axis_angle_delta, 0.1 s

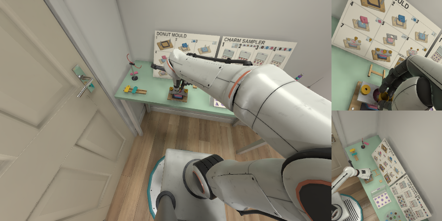R 509 150 89, 2 1 -100, 95 -33 2, 14, tips 21 48 176, 34 84 178, 9 83 177, -14 61 80, -31 60 72. Base. Camera 11 166 584, 55 7 -83, 13 -99 0

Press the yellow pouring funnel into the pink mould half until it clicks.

position: -0.1 0.0 -0.5; gripper: 0.0; thumb: 0.4 3.3 -1.3; index: -0.4 -1.7 -0.7; middle: -0.1 -1.4 -0.7; ring: 0.0 0.0 0.0; little: 0.1 0.0 0.0
base: 0.0 0.0 0.0
